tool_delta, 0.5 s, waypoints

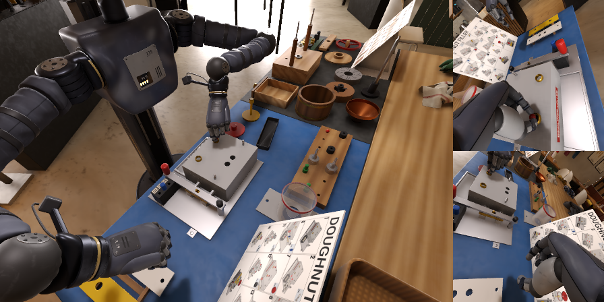R -174 458 133, 0 100 0, 84 0 54, 18, tips 15 24 124, 15 70 125, 6 44 74, -10 40 66, -21 38 59. L -66 520 530, 0 100 0, 7 0 100, 2, tips 15 -35 124, 16 -57 125, 6 -45 62, -10 -42 56, -22 -42 51. Base. Camera 625, -4 75 66, 100 5 0

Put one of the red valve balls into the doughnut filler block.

R500500500500500500501t500499500i500500500m500500500r500500500l500500500 L500500504500500500498t500497499i501503499m500501501r500500500l501500501 B500500500
